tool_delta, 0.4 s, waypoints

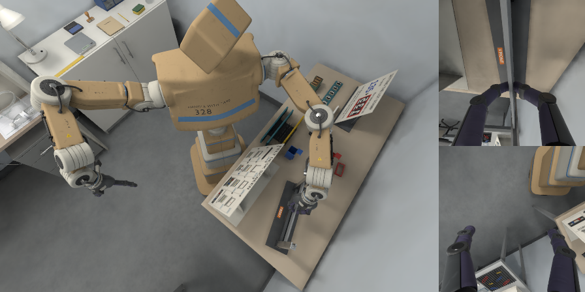R -464 812 181, 0 100 0, 97 0 25, 126, tips 0 -74 146, 0 74 147. L 294 986 113, -11 97 -23, 90 0 -43, 0, tips 0 8 145, 0 -8 145. Base. Camera 1149, -5 91 41, 100 5 0

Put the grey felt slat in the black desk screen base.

R500500500500500500500 L513500553500500500500t500477487i500535476
